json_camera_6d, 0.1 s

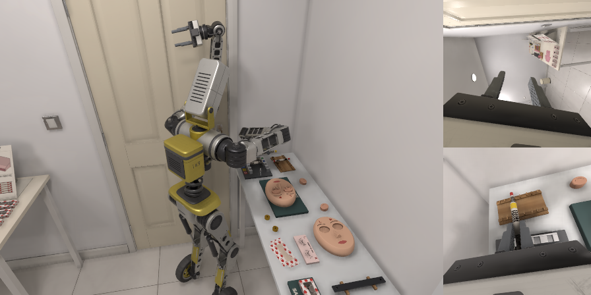R 288 26 1636, 72 52 46, 19 49 -85, 13. L -220 -523 1252, -97 23 -5, 22 95 23, 50. Base. Camera 960, -3 -86 -51
{"right": {"position": [0.288, 0.026, 1.636], "rotation": [0.670, -0.697, -0.256, 0.191, 0.495, -0.848], "gripper": 0.013}, "left": {"position": [-0.220, -0.523, 1.252], "rotation": [-0.105, -0.215, 0.971, 0.217, 0.948, 0.234], "gripper": 0.050}, "base": [0.000, 0.000, 0.000]}

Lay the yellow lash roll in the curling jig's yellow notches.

{"right": {"position": [0.248, 0.045, 1.614], "rotation": [0.675, -0.689, -0.262, 0.170, 0.491, -0.854], "gripper": 0.010}, "left": {"position": [-0.220, -0.523, 1.252], "rotation": [-0.105, -0.215, 0.971, 0.216, 0.948, 0.234], "gripper": 0.050}, "base": [0.000, 0.000, 0.000]}
